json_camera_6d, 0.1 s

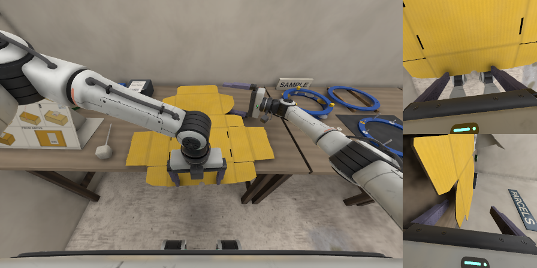R 118 -174 654, -88 -26 39, -11 -70 -71, 128. L -11 162 461, 1 66 76, 100 -4 3, 128. Base. Head 0 49. Camera 1240, 0 -66 -75
{"right": {"position": [0.118, -0.174, 0.654], "rotation": [-0.454, 0.670, -0.587, -0.107, -0.695, -0.711], "gripper": 0.128}, "left": {"position": [-0.011, 0.162, 0.461], "rotation": [-0.047, -0.754, 0.655, 0.999, -0.040, 0.025], "gripper": 0.128}, "base": [0.000, 0.000, 0.000], "head": [0.000, 0.854]}

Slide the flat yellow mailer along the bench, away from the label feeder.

{"right": {"position": [0.092, -0.176, 0.655], "rotation": [-0.415, 0.684, -0.599, -0.109, -0.692, -0.714], "gripper": 0.128}, "left": {"position": [-0.011, 0.162, 0.461], "rotation": [-0.045, -0.752, 0.658, 0.999, -0.031, 0.032], "gripper": 0.128}, "base": [0.000, 0.000, 0.000], "head": [0.000, 0.854]}
